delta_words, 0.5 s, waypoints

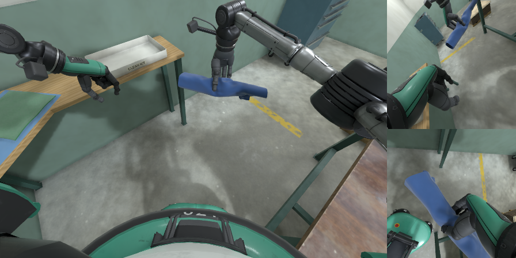R 80 373 437, -5 82 -57, 7 57 82, 27, tips 20 18 125, 19 63 127, 4 58 127, -13 55 122, -28 52 109. L -277 333 352, 0 100 -1, -76 0 -65, 20, tips 15 -22 124, 16 -72 125, 6 -43 74, -10 -41 66, -21 -39 60. Base. Head 4 52. Camera 526, 0 83 55, 100 0 0

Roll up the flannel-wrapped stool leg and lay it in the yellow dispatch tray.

R up 1 tipaway 0 close 15t498535490i501478492m500488495r501495498l500500499 L up 1 near 1 close 1t500500500i500500500m500500500r500500500l501499498 B505500494
